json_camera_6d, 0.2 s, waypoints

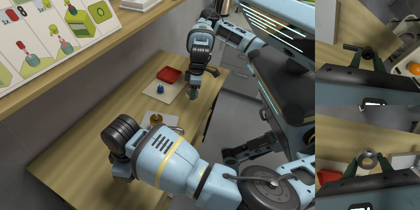R 165 -58 887, -1 70 71, -13 70 -70, 58. L -87 213 587, 0 70 71, -14 70 -70, 33. Base. Camera 698, 0 -70 -71
{"right": {"position": [0.165, -0.058, 0.887], "rotation": [0.991, 0.101, -0.087, -0.133, 0.703, -0.699], "gripper": 0.058}, "left": {"position": [-0.087, 0.213, 0.587], "rotation": [0.991, 0.100, -0.092, -0.136, 0.705, -0.697], "gripper": 0.033}, "base": [0.000, 0.000, 0.000]}

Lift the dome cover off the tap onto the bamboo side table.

{"right": {"position": [0.186, -0.047, 0.928], "rotation": [0.991, 0.097, -0.090, -0.132, 0.704, -0.697], "gripper": 0.048}, "left": {"position": [-0.087, 0.213, 0.587], "rotation": [0.991, 0.100, -0.092, -0.136, 0.704, -0.697], "gripper": 0.000}, "base": [0.000, 0.000, 0.000]}
